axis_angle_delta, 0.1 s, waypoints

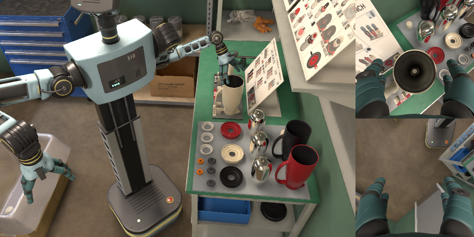R 380 -418 496, 0 0 -100, 0 100 0, 112, tips 19 -66 131, 19 66 131, -19 66 131, -19 -66 131. L 148 580 272, 55 12 -83, 19 -98 -1, 112, tips 19 70 129, 19 -70 129, -19 -70 129, -19 70 129. Base. Camera 1029 -362 1284, -58 38 -72, 58 81 -4

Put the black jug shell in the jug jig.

right position: -0.1 0.0 0.0
left position: 3.6 -0.1 2.0; rotation: -0.63 0.02 0.78 0.8; thumb: 0.0 0.2 0.0; index: 0.0 -0.2 -0.1; middle: 0.0 -0.2 -0.1; ring: 0.0 0.2 -0.1
base: 0.0 0.0 0.0
